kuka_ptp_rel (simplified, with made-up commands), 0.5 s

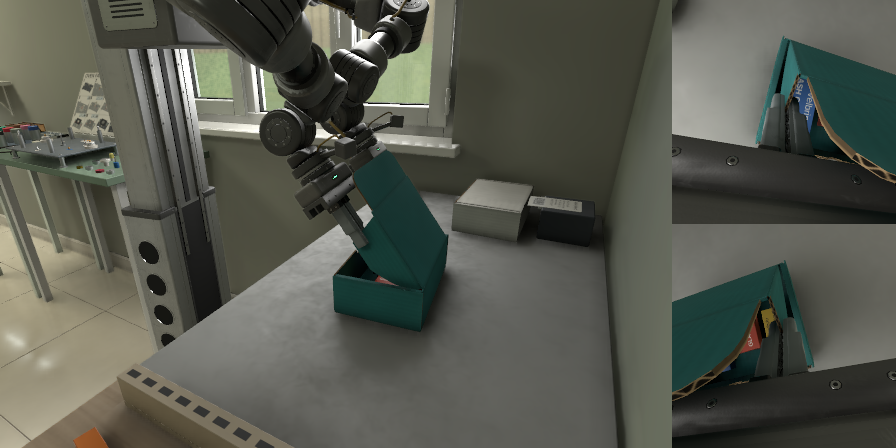R joints 68 22 -118 115 -70 -70 13, 447 -184 947, 59 -3 -81, -12 -99 -5, 2. L joints 70 -2 -118 99 -74 -59 17, 459 23 947, 58 -3 -82, 0 -100 4, 2. Torso joints 946. Base. Camera 625 -751 1224, -34 86 -39, 94 35 -3

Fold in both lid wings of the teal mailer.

R: PTP_REL {A1 -0.43, A2 -0.16, A3 -0.11, A4 -0.10, A5 -0.48, A6 -0.94, A7 0.37}
R: GRIP(0.4)
L: PTP_REL {A1 -0.32, A2 -0.29, A3 -0.22, A4 0.59, A5 -1.42, A6 -1.19, A7 1.41}
L: GRIP(19.7)
